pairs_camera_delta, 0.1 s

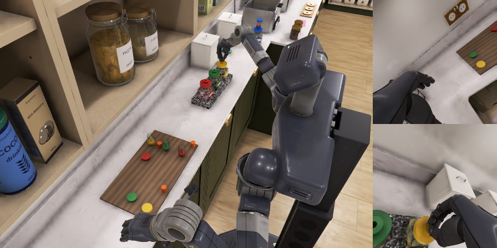R 206 -373 1709, 0 73 68, -58 -56 59, 0, tips 15 41 123, 23 55 124, 6 55 124, -10 40 65, -21 39 59. L -101 312 820, 0 73 68, 90 30 -32, 96, tips 15 12 123, 21 -106 124, 4 -106 125, -13 -107 122, -28 -104 102. Base. Camera 1047, 0 -73 -68

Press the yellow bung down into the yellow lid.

R: position x=+0 y=+13 z=+10 rotation rx=-0.2 ry=+0.1 rz=-0.1 grip=+7 thumb thumb_x=+0 thumb_y=-6 thumb_z=+2 index index_x=+1 index_y=+3 index_z=+2 middle middle_x=+0 middle_y=+2 middle_z=+2 ring ring_x=+0 ring_y=+1 ring_z=+0 little little_x=+0 little_y=+0 little_z=+1 | L: position x=+0 y=+1 z=-1 rotation rx=+0.1 ry=+0.0 rz=-0.1
